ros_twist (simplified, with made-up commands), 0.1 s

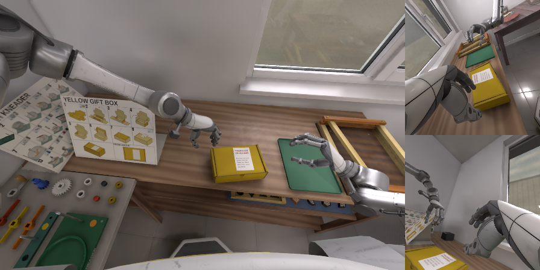R 427 -371 199, 43 77 -46, 56 18 81, 49, tips 13 18 134, 25 83 135, 7 83 135, -11 84 131. L 493 -47 192, -6 -5 -100, -19 98 -4, 50, tips 13 -18 134, 25 -84 136, 7 -84 135, -12 -84 131. Base. Camera 131 -8 701, 62 -5 -78, -8 -100 0

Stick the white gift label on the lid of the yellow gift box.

finished: true
